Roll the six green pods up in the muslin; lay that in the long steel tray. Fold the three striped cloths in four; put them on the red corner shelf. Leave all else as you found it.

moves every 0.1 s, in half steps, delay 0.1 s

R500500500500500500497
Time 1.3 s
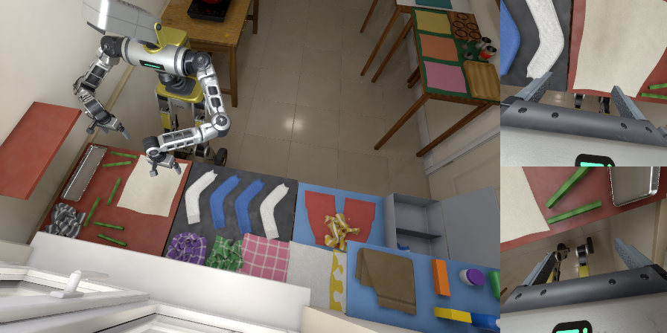C564 R334769424500600500404500527110e292743475 L410760369500600500404500527110e474714401

R502502500500496500500
R504506498500488500493e494492498
R506512496500478500500e488482495
R508514495500472500494e485478493
R508516495500468500500e485476493
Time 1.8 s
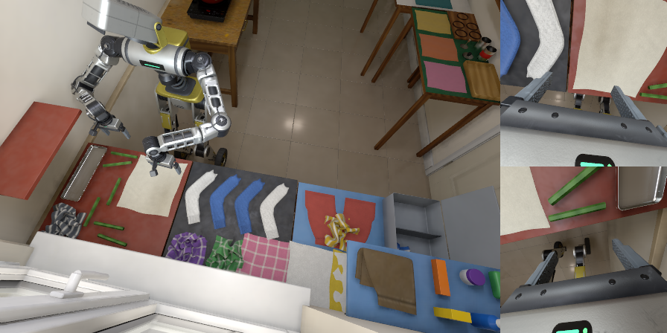C564 R335771423500600500401500515096e291741474 L410760369500600500404500527110e474714401

R510516493500468500495e487476491
R510516493500468500500e489476491
R506516494500468500494e489476491
R502518494500468500500e491482493
R499516492500468498495
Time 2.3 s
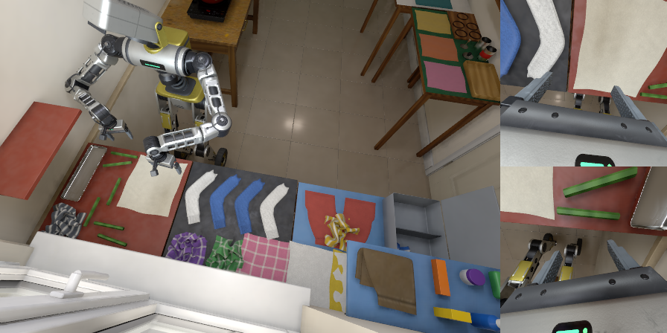C564 R338776422499600500401499484085e288734471 L410760370500600500404500527110e474714401

R499516490500468498500
R499518488500468500495
R499518488500466500500
R499516490500466500495
R499512490500468500500
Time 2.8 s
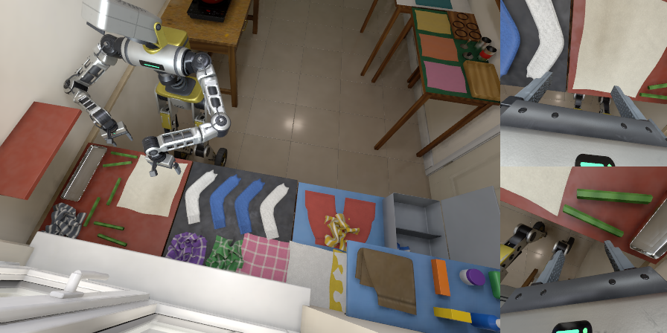C564 R338780419500600500411500454070e288733470 L410760369500600500404500527110e474714401

R497512488500468500495
R495514488500468500500
R495514488500468500495
R495512488500468500500
R493512486498468500495
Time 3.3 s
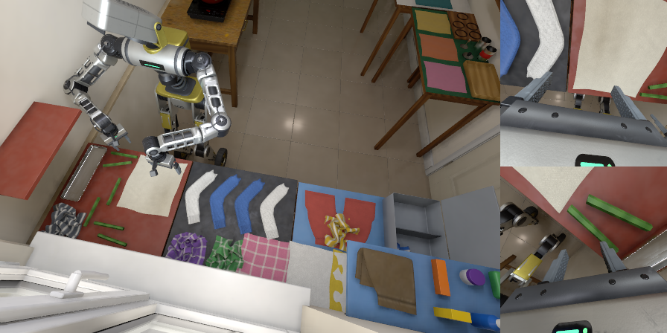C564 R337784416500600501430500429060e288733468 L410760369500600500404500527110e474714401

R491512487498468500500
R491512487500468500494
R493512486500468500500
R493512486500468500495
R493514486500468500500
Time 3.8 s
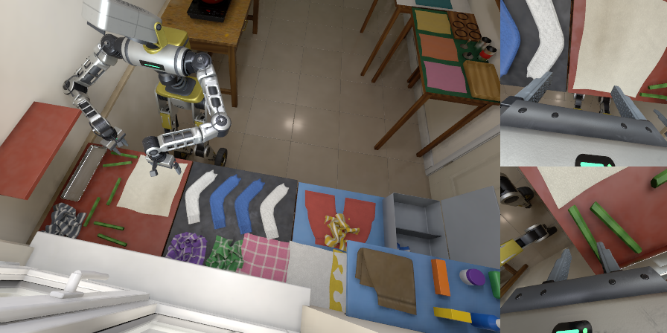C564 R335788412500600500456500410044e288732467 L410760369500600500404500527110e474714401

R493514486500468500500
R495510488500472500500
R495506490500480500500
R498504494500488500500
R498502498500496500497
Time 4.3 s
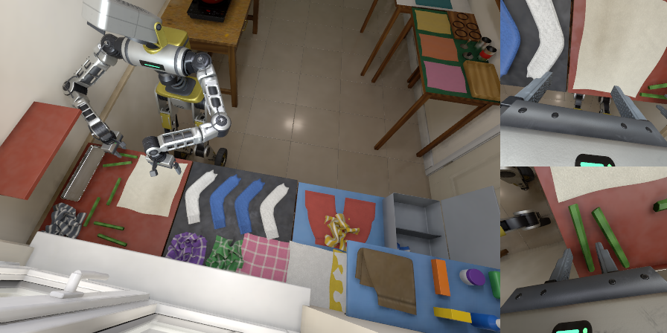C564 R334790409500600500479500402044e289732465 L410760369500600500404500527110e474714401

R500500500500500500497
hold
R500500502
hold
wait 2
Re504510504
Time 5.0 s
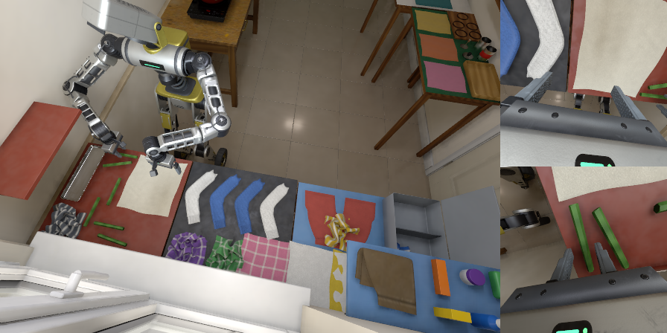C564 R334790409500600500480500402041e289732465 L410760369500600500404500527110e474714401

Re513530511
Re521544514
Re525546516
Re527546516
Re531546514
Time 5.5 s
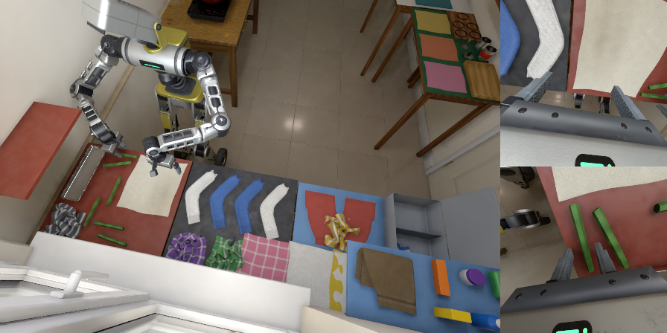C564 R333790409500600500480500402041e293740468 L410760369500600500404500527110e474714401

Re535546513
Re539544513
Re539538511
hold
hold
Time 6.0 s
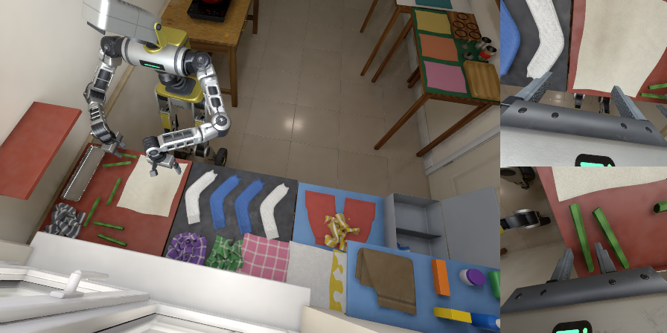C564 R333790409500600500480500402041e303752472 L410760369500600500404500527110e474714401

hold
R500514498
R500528500
R502532500
R500530500
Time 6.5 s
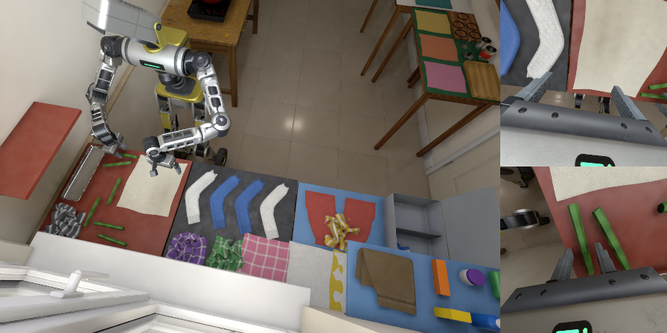C564 R333794409500600500480500402041e304753473 L410760369500600500404500527110e474714401

R500520500
R500506500
hold
R500500500500500500494
hold
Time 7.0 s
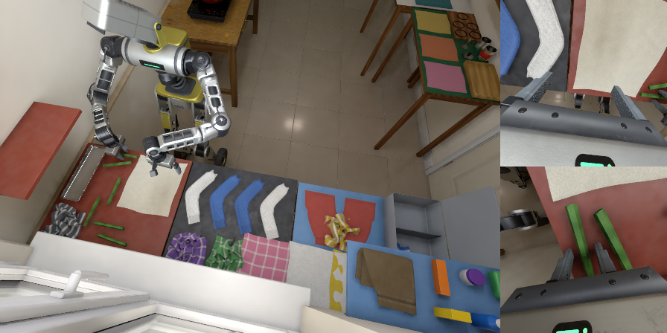C564 R334798409500600500480500402041e304754474 L410760369500600500404500527110e474714401

hold
R500498500500500500494
hold
R500500500500500500494
hold
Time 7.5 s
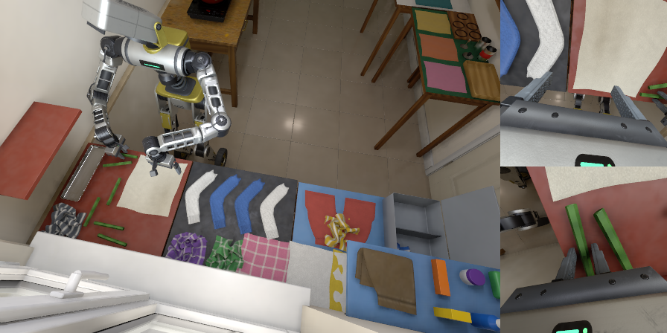C564 R333798409500600500480500402029e304754474 L410760369500600500404500527110e474714401

R500500500500500500494
hold
R500500500500500500494
hold
hold
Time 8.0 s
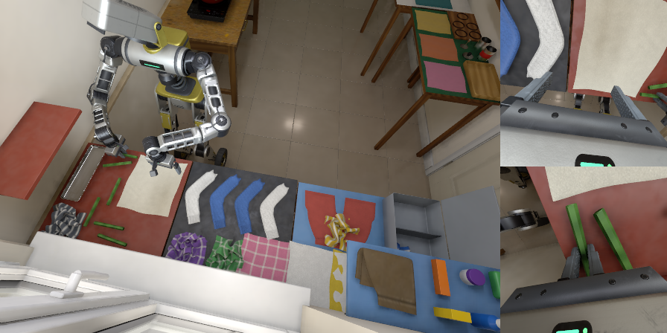C564 R333798409500600500480500402016e304754474 L410760369500600500404500527110e474714401

hold
R500500500500500500495
R500500500500500500504
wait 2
R502482498
R504464496
R506458494
R506462494e489482481
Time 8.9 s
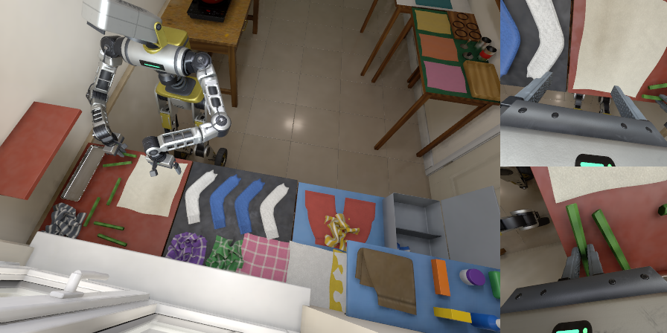C564 R334793408500600500480500402015e304753472 L410760369500600500404500527110e474714401

R504476496e487484487
hold
hold
R500500500
hold
B500500506
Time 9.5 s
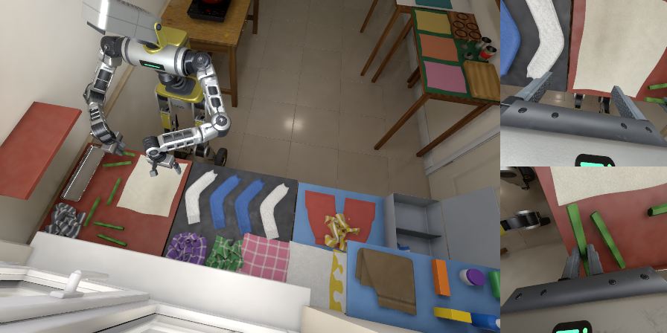C564 R335788407500600500480500402015e302750470 L410760369500600500404500527110e474714401

B500500518
B500500531
L502500500 B500500542
R502500498 L502500500 B500500551
L502500500 B500500560
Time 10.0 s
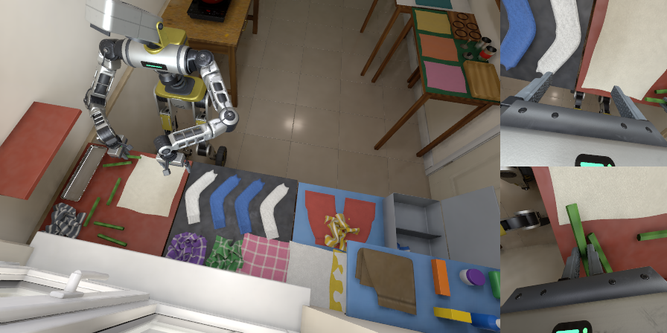C564 R345789401500600500491500400015e305750461 L424760371500600500401500516110e482714408

B500500567
L502500502 B500500571
B500500574
B500500575
B500500573
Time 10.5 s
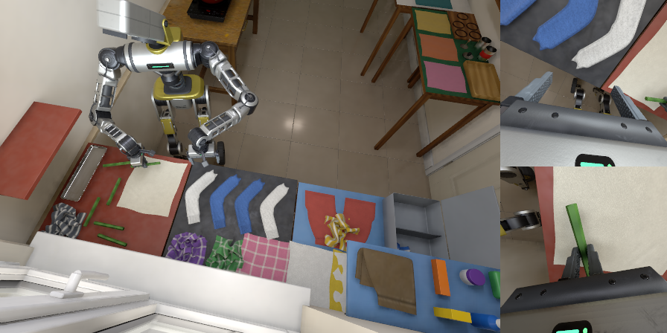C564 R373789389500600500518500402015e318750437 L457760381500600500401500489110e503714432

B500500569
B500500564
B500500556
B500500547
L498500498 B500500536
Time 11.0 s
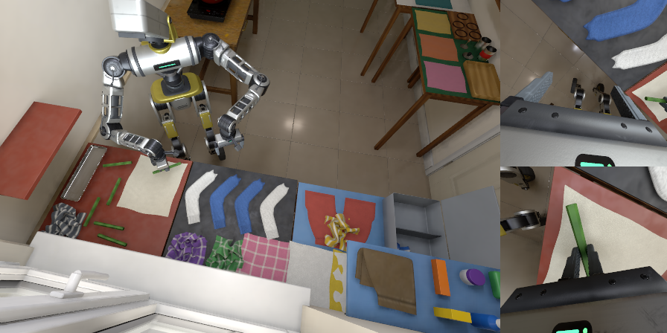C564 R400789385500600500541500409015e337750418 L484760398500600500406500465110e517714460

R498500500500500498500 B500500525
B500500512
R498500500 L498500498 B502500503
B507500500
B509500500
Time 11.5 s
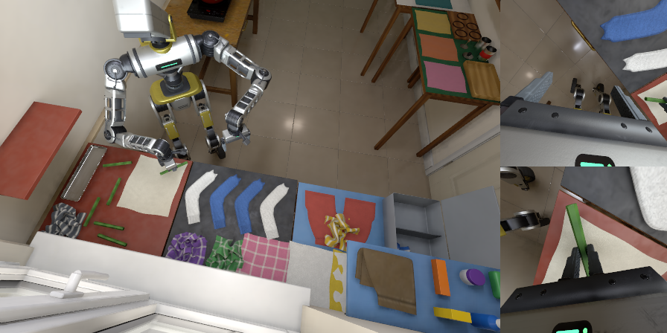C564 R408788384500600500547500412015e343750412 L490760403500600500409500460110e519714468

hold
hold
B501500500
B502500500
B503500500
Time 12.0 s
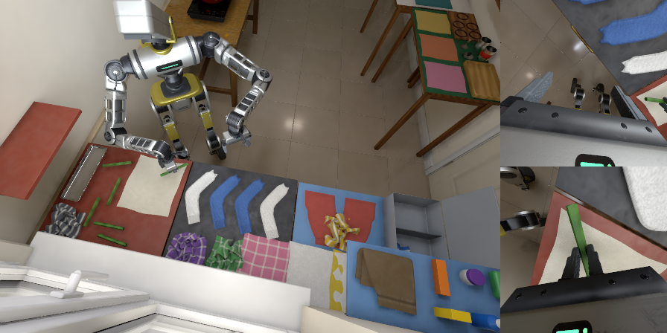C564 R409788382500600500547500412015e344750410 L490759401500600500409500460110e520714466

B504500500
B505500500
B506500500
B507500500
B508500500
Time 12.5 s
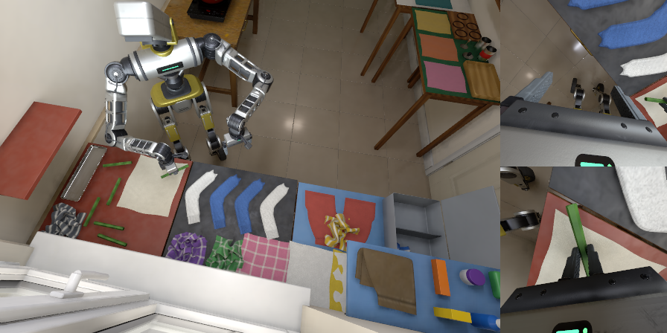C564 R410789380500600500547500412015e345750408 L492760398500600500409500460110e521714464

B508500500
B508500500
B509500500
B509500500
B510500500
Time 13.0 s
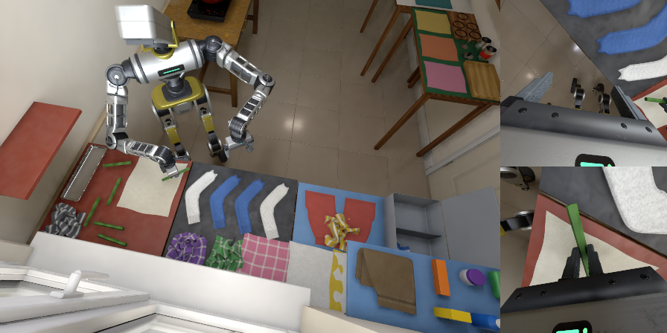C564 R411788375500600500547500412015e347750404 L494760394500600500409500460110e523714459

B510500500
B510500500
B510500500
B511500500
B511500500
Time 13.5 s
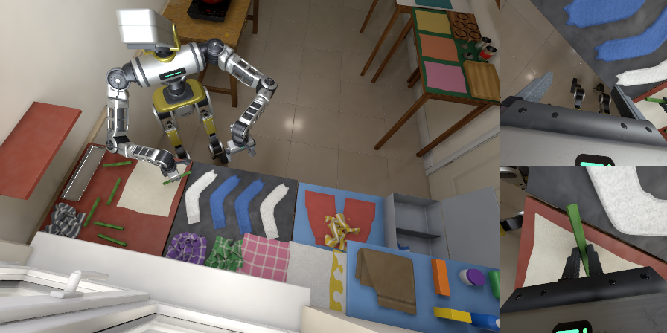C564 R414789370500600500547500412015e349750399 L496760389500600500409500459110e525714454

B511500500
B510500500
B510500500
B509500500
B509500501
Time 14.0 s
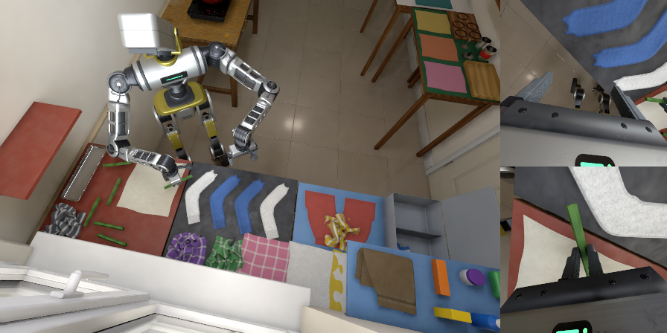C564 R416789365500600500547500412015e351750393 L498760383500600500409500460110e528714449

B509500501
B508500500
B507500499
B507500500
B507500500
